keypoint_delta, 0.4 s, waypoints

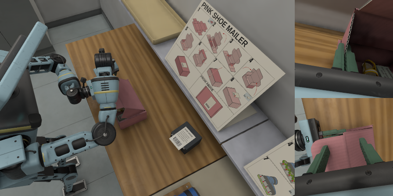R -208 864 702, -9 93 35, 88 -9 47, 65. L -219 968 733, 90 3 43, 43 1 -90, 2. Base. Camera 1905, 0 84 55, 100 0 0

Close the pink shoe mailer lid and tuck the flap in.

R491547494541502522509488505 L502497502498502505501502497 B500500500
